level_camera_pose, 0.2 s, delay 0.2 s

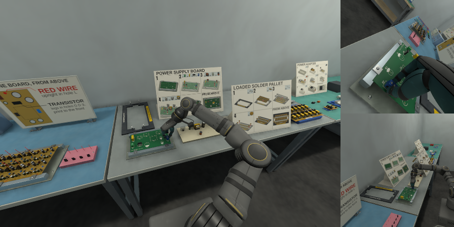R -17 483 438, -3 100 -1, -97 -3 -25, 2, tips 13 28 105, 13 48 106, 6 37 54. Base. Camera 528, 0 60 80, 100 0 0
R496621359497600499403497475002t500500500i500500500m500500500 B500500500

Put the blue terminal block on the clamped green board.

R496621359497600499403497475000t501507498i502492498
